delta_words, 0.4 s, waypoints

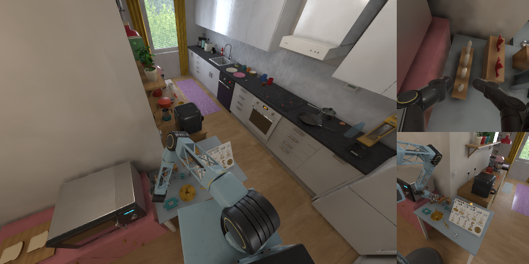R -376 1205 461, -34 75 56, 83 -4 56, 33, tips 0 -29 176, 30 124 157, 0 27 178, -30 124 157. Base. Camera 1336, 0 73 68, 100 0 0

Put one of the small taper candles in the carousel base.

R down 7 cw 1 open 1t500500500i500500500m500500500r500500500 B500500500
